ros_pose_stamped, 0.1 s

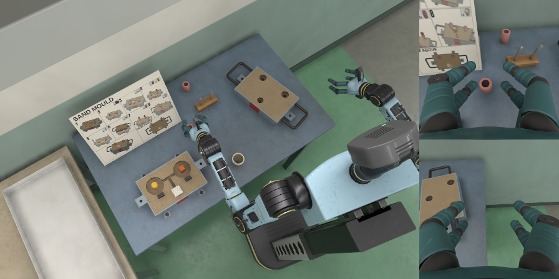R 476 -299 1083, 78 14 -61, 17 -99 0, 75, tips 19 -46 131, 19 46 131, -19 46 131, -19 -46 131. L 546 363 993, 82 8 -57, 9 -100 0, 41, tips 19 29 131, 19 -28 131, -19 -28 131, -19 28 131. Base. Camera -15 494 2324, 32 -12 -94, -35 -94 0
right_pose: {position: {x: 0.4764, y: -0.2987, z: 1.0830}, orientation: {x: -0.894, y: -0.077, z: -0.440, w: 0.039}}
right_gripper: {position: 0.0752}
right_thumb: {thumb_x: 0.0186, thumb_y: -0.0456, thumb_z: 0.1311}
right_index: {index_x: 0.0186, index_y: 0.0458, index_z: 0.1310}
right_middle: {middle_x: -0.0186, middle_y: 0.0456, middle_z: 0.1313}
right_ring: {ring_x: -0.0186, ring_y: -0.0456, ring_z: 0.1313}
left_pose: {position: {x: 0.5465, y: 0.3629, z: 0.9932}, orientation: {x: -0.884, y: -0.042, z: -0.465, w: 0.022}}
left_gripper: {position: 0.0406}
left_thumb: {thumb_x: 0.0186, thumb_y: 0.0287, thumb_z: 0.1311}
left_index: {index_x: 0.0186, index_y: -0.0281, index_z: 0.1312}
left_middle: {middle_x: -0.0186, middle_y: -0.0282, middle_z: 0.1312}
left_ring: {ring_x: -0.0186, ring_y: 0.0283, ring_z: 0.1310}
base: {forward: 0.0000, left: 0.0000, turn_left: 0.000}

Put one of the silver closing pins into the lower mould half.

right_pose: {position: {x: 0.4764, y: -0.2985, z: 1.0831}, orientation: {x: -0.894, y: -0.077, z: -0.440, w: 0.040}}
right_gripper: {position: 0.0753}
right_thumb: {thumb_x: 0.0186, thumb_y: -0.0461, thumb_z: 0.1310}
right_index: {index_x: 0.0186, index_y: 0.0463, index_z: 0.1309}
right_middle: {middle_x: -0.0186, middle_y: 0.0452, middle_z: 0.1308}
right_ring: {ring_x: -0.0186, ring_y: -0.0451, ring_z: 0.1310}
left_pose: {position: {x: 0.6047, y: 0.3174, z: 0.9968}, orientation: {x: -0.878, y: -0.020, z: -0.478, w: 0.011}}
left_gripper: {position: 0.0417}
left_thumb: {thumb_x: 0.0186, thumb_y: 0.0289, thumb_z: 0.1314}
left_index: {index_x: 0.0186, index_y: -0.0290, index_z: 0.1315}
left_middle: {middle_x: -0.0186, middle_y: -0.0291, middle_z: 0.1313}
left_ring: {ring_x: -0.0186, ring_y: 0.0291, ring_z: 0.1314}
base: {forward: -0.0001, left: 0.0000, turn_left: 0.000}
